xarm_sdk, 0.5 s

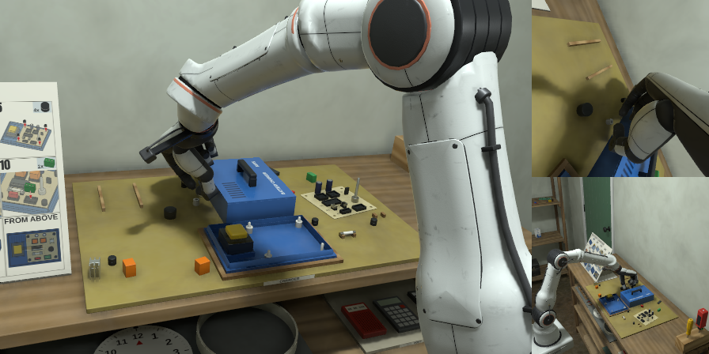R 721 -25 856, 3 -41 -91, 100 8 -1, 6, tips 24 47 154, 25 87 157, 9 61 106, -14 57 94, -30 56 85. Base. Camera -108 389 1310, 75 -52 -41, -53 -84 9
arm.set_servo_cartesian([720.9, -25.1, 855.8, -179.4, 24.1, 95.0])
arm.set_gripper_position(39)
arm.move_thumb(24.4, 46.7, 154.2)
arm.move_index(25.1, 87.2, 156.9)
arm.move_middle(9.2, 61.3, 105.6)
arm.move_ring(-13.9, 57.0, 93.8)
arm.move_little(-30.0, 55.7, 84.9)
base.move(0.0, 0.0, 0.0)

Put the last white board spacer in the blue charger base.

arm.set_servo_cartesian([721.3, -25.4, 851.0, -179.6, 24.2, 95.1])
arm.set_gripper_position(41)
arm.move_thumb(24.4, 47.1, 154.2)
arm.move_index(24.5, 86.8, 156.6)
arm.move_middle(9.2, 61.5, 105.9)
arm.move_ring(-13.9, 57.0, 94.0)
arm.move_little(-29.5, 55.8, 84.8)
